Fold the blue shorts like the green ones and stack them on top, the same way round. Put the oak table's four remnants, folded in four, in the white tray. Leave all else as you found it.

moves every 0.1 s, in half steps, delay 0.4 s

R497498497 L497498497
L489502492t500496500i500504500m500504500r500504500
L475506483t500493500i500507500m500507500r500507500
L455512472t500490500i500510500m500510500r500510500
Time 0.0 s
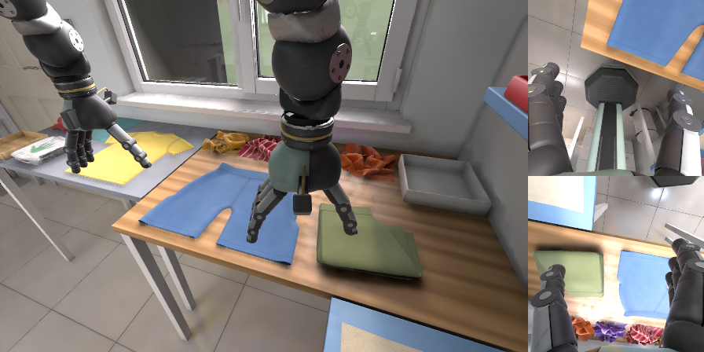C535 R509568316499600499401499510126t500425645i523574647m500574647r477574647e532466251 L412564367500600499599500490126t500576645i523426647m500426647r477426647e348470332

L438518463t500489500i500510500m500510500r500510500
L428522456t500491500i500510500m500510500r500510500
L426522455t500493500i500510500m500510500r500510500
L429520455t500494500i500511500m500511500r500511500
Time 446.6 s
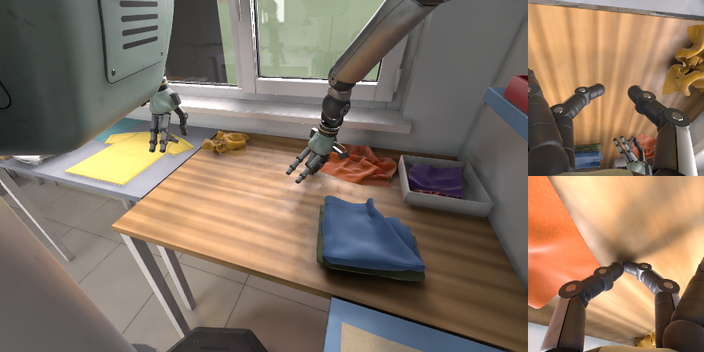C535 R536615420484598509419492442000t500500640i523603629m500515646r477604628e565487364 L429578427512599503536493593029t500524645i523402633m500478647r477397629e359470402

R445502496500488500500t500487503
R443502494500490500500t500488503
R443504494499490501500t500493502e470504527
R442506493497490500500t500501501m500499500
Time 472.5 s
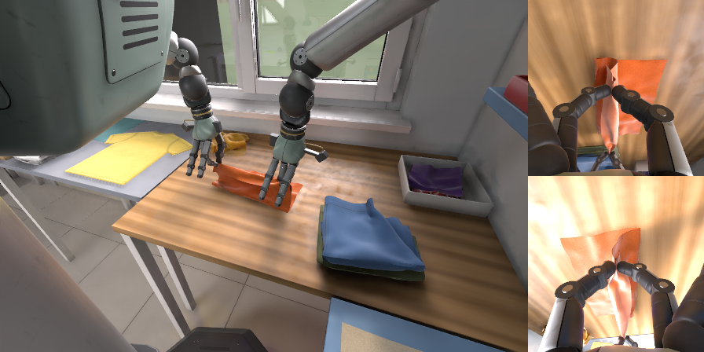C535 R511600387491599505449500414000t500491645i523603629m500509645r477603629e571482358 L459599418513599492551500586000t500504643i523397629m500486645r477397629e390486403

R509522517e489512511 L509524514
R504514510e493508507 L504516507
R501508504e496504504 L500510503
R500504500
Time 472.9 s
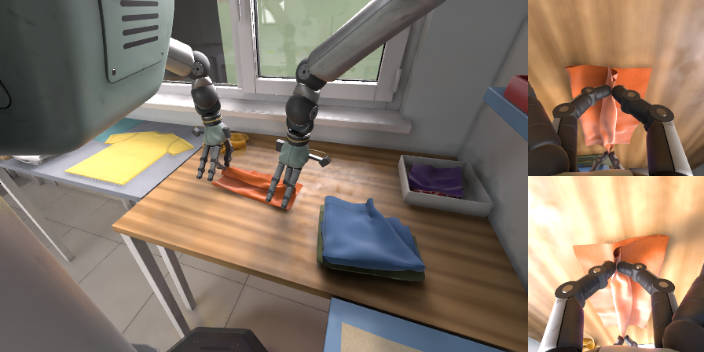C535 R515609394491599505449500414000t500491645i523603629m500509645r477603629e568486361 L464608426513599492551500586000t500504643i523397629m500486645r477397629e401494400

hold
hold
hold
hold
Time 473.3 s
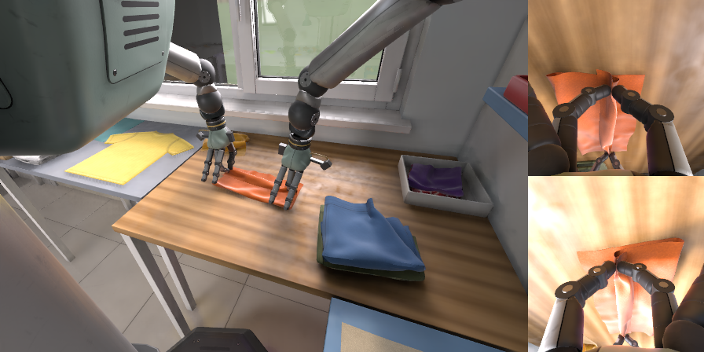C535 R516612396491599505449500414000t500491645i523603629m500509645r477603629e567487362 L465611428513599492551500586000t500504643i523397629m500486645r477397629e404496398

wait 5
Rt500494500m500505502 Lt500514502i500501500m500499501
Rt500489500m500510502 Lt500520502m500495502
Rt500483500m500515502 Lt500524502i500499499m500491502
Rm500513501 Lt500516500i500498498m500490500
Rt500488500m500511500 Lt500511500m500489500
Rt500490500m500510500 Lt500509500i500496497m500489500
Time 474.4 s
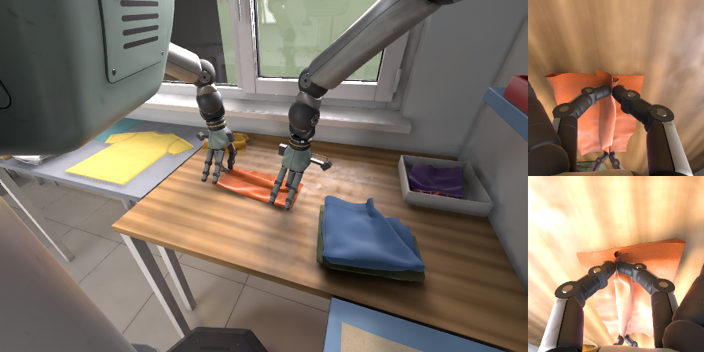C535 R517612396491599505449500414001t500490645i523603629m500509645r477603629e567487362 L465611428513599493551500586001t500505643i523397629m500487645r477397629e404496398

Rt500489500m500510500 Lt500510500m500488500
Rt500489500m500511500 Lt500511500i500497497m500489500
Rt500491500 Li500499499
hold
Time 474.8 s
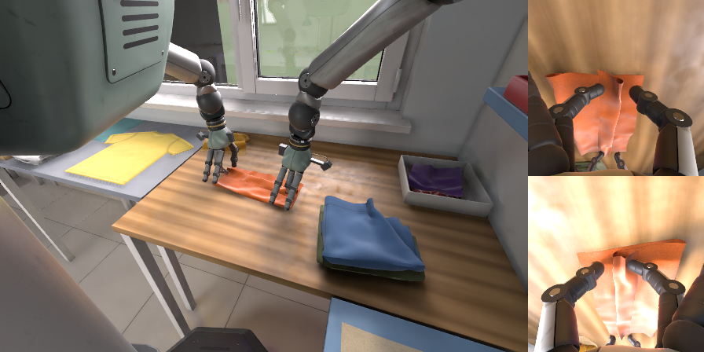C535 R517612396491599505449500414032t500475645i523603629m500524647r477603629e567487362 L465612428513599493551500586033t500527645i523400632m500476647r477397629e404496398

hold
hold
Rm500501500
hold
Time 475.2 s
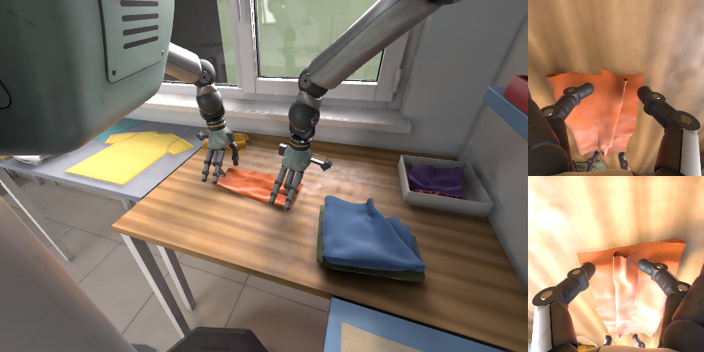C535 R517612396491599505449500414055t500463645i523603629m500536647r477603629e567487362 L465612428513599493551500586056t500538645i523397629m500464647r477397629e404496398

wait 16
R490496501 L499500499
R482496504
R473496507 L497502497
R469498511 L497502497
R467498513 L497504497
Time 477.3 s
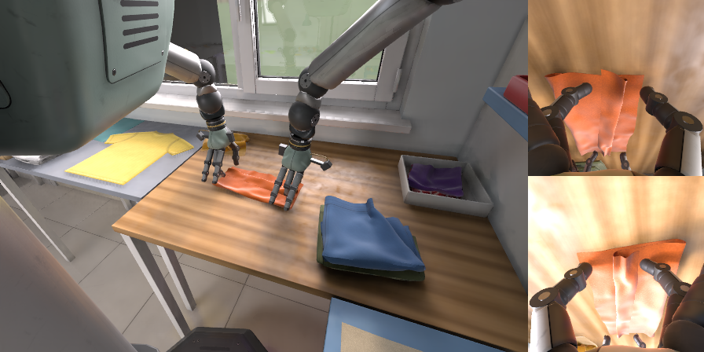C535 R516612396491599505449500414060t500460645i523603629m500538647r477603629e567487362 L465612428513599493551500586060t500540645i523397629m500462647r477397629e404496398

R467500513
R472502511 L497504497
R475504511 L499504499
R484504510
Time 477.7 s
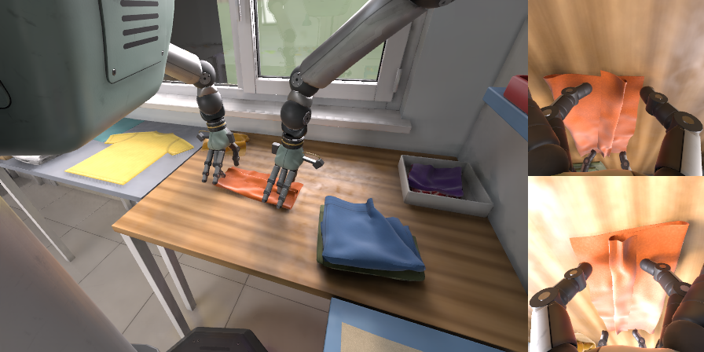C535 R511612399491599505449500414060t500460645i523603629m500538647r477603629e565488365 L465612428513599493551500586060t500540645i523397629m500462647r477397629e405496398

R493502510
R501500513 L497500497
R509498517
R511498520
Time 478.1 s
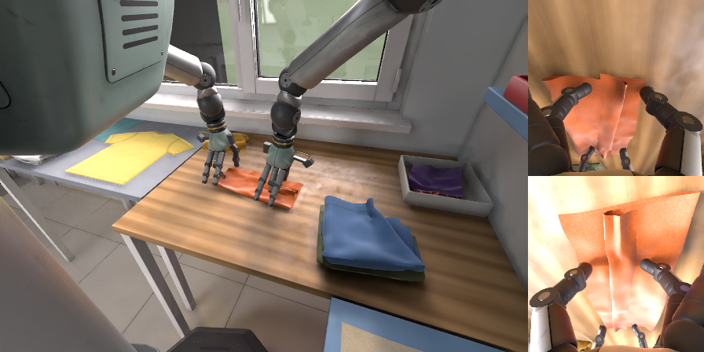C535 R505613402491599505449500414060t500460645i523603629m500538647r477603629e560490369 L465613428513599492551500586060t500540645i523397629m500462647r477397629e405497398

R511498520
R511496520 Lm500499500
R511496517
R511498517
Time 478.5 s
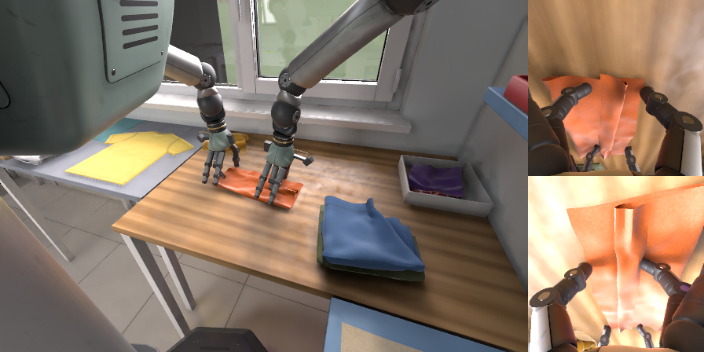C535 R506614405491599505449500414060t500460645i523603629m500538647r477603629e559490370 L465613428513599492551500586060t500540645i523397629m500462647r477397629e405497398

R510498516
R507496513
R506496508
hold
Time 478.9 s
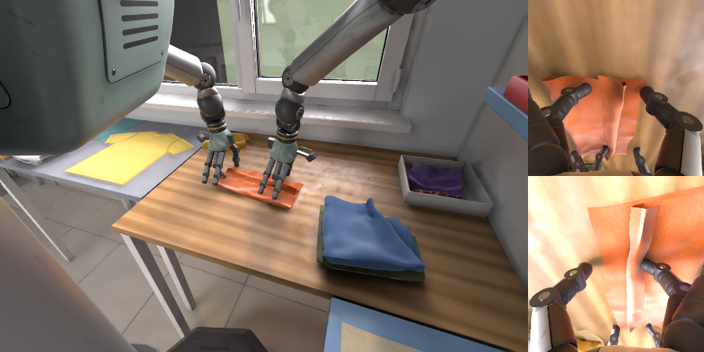C535 R509614409491599505449500414060t500460645i523603629m500538647r477603629e559490371 L465613428513599492551500586060t500540645i523397629m500462647r477397629e405497398

hold
hold
hold
hold
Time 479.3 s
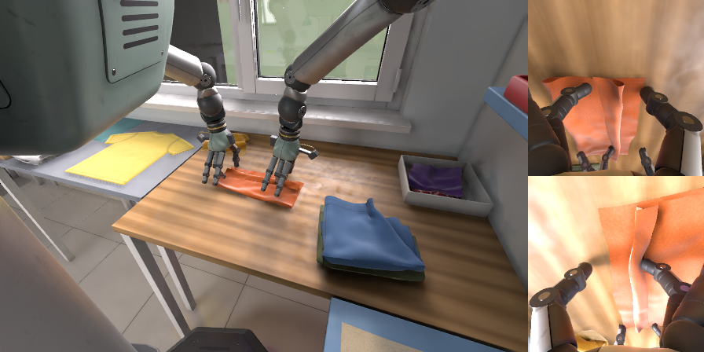C535 R511613412491599505449500414060t500460645i523603629m500538647r477603629e558490371 L465613428513599492551500586060t500540645i523397629m500462646r477397629e405497398

hold
R500498503
R504498507
R507496513e493496507
R509496517e493496507
R509496520e492496509
R510496518
R510496518
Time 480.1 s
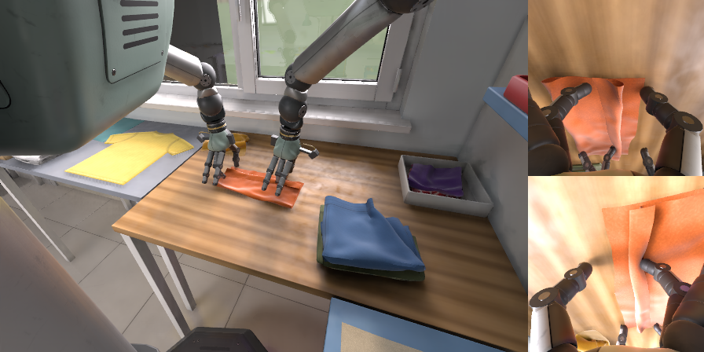C535 R512613413491599505449500414060t500460645i523603629m500538647r477603629e558490371 L465613428513599492551500586060t500540645i523397629m500462646r477397629e405497398

R510496516 Lm500498501
R507496513
R504496510
R501496504
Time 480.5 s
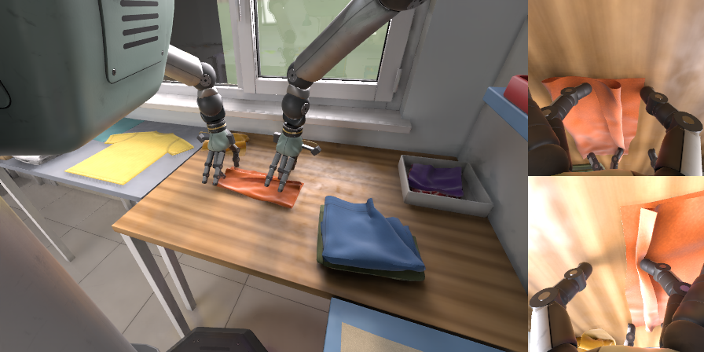C535 R514613417491599505449500414060t500460645i523603629m500538647r477603629e557489373 L465613428513599492551500586060t500540645i523397629m500462646r477397629e405497398

hold
hold
hold
Lm500499500
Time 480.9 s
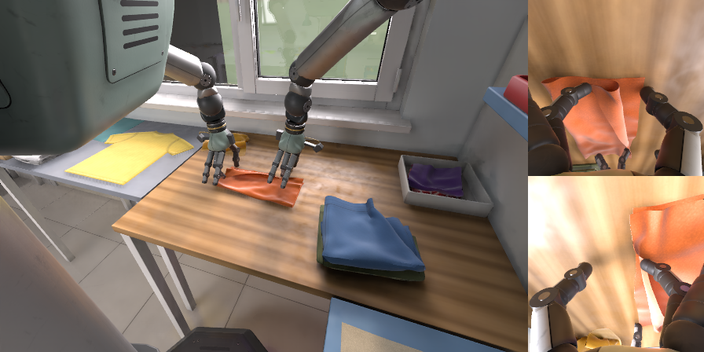C535 R516613420491599505449500414060t500460645i523603629m500538647r477603629e556488373 L465613428513599492551500586061t500540645i523397629m500462647r477397629e405497398

R500496497 L499500496
R503490492 L500496492
R506486486 L504492487
R506488477 L510492484
R506494469 L514494483
R504500462 L518496484m500501500
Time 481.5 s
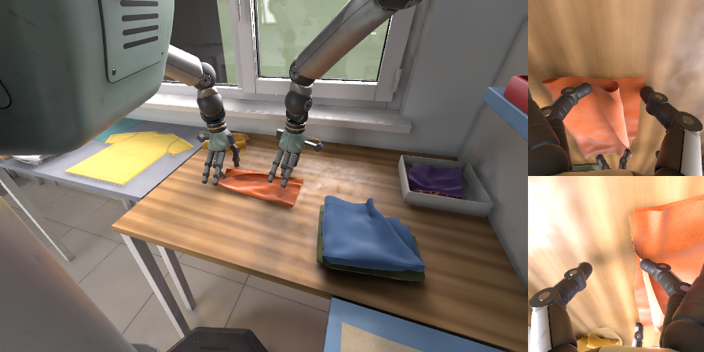C535 R516612420491599505449500414060t500460645i523603629m500538647r477603629e556488373 L465613428513599492551500586060t500540645i523397629m500462647r477397629e405497398

R500504463 L523498486
R499510470 L525500489
R497512480 L525500491
R497512489 L521500496
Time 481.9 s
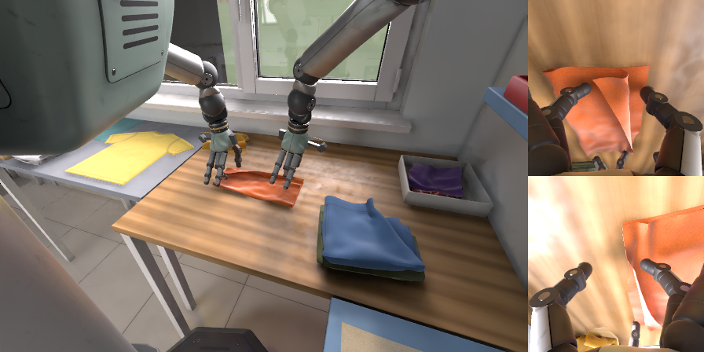C535 R518611415491599505449500414060t500460645i523603629m500538647r477603629e560487370 L468612425513599493551500586061t500540645i523397629m500461647r477397629e405497398

R497510494 L516500499
hold
R499500499
hold
